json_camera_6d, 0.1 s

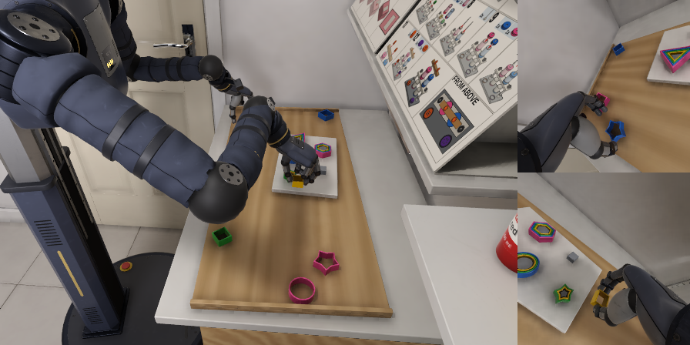R 104 15 919, -1 79 61, 100 4 -4, 24, tips 16 26 124, 23 65 125, 7 64 126, -10 42 56, -22 42 51. L -56 -195 1215, 0 78 62, -71 43 -55, 59, tips 15 -10 125, 24 -83 125, 6 -83 126, -10 -40 66, -21 -39 60. Base. Camera 660, 0 -79 -62
{"right": {"position": [0.104, 0.015, 0.919], "rotation": [0.062, -0.609, 0.791, 0.998, 0.044, -0.044], "gripper": 0.024, "thumb": [0.016, 0.026, 0.124], "index": [0.023, 0.065, 0.125], "middle": [0.007, 0.064, 0.126], "ring": [-0.010, 0.042, 0.056], "little": [-0.022, 0.042, 0.051]}, "left": {"position": [-0.056, -0.195, 1.215], "rotation": [0.700, 0.443, -0.561, -0.714, 0.433, -0.549], "gripper": 0.059, "thumb": [0.015, -0.010, 0.125], "index": [0.024, -0.083, 0.125], "middle": [0.006, -0.083, 0.126], "ring": [-0.010, -0.040, 0.066], "little": [-0.021, -0.039, 0.060]}, "base": [0.000, 0.000, 0.000]}

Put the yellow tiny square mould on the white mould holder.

{"right": {"position": [0.137, -0.010, 0.951], "rotation": [0.105, -0.614, 0.782, 0.994, 0.064, -0.083], "gripper": 0.009, "thumb": [0.016, 0.039, 0.121], "index": [0.023, 0.059, 0.124], "middle": [0.006, 0.058, 0.123], "ring": [-0.010, 0.042, 0.056], "little": [-0.021, 0.041, 0.051]}, "left": {"position": [-0.056, -0.194, 1.215], "rotation": [0.700, 0.443, -0.561, -0.715, 0.433, -0.550], "gripper": 0.059, "thumb": [0.015, -0.010, 0.125], "index": [0.024, -0.083, 0.125], "middle": [0.006, -0.084, 0.126], "ring": [-0.010, -0.040, 0.066], "little": [-0.021, -0.039, 0.060]}, "base": [0.000, 0.000, 0.001]}
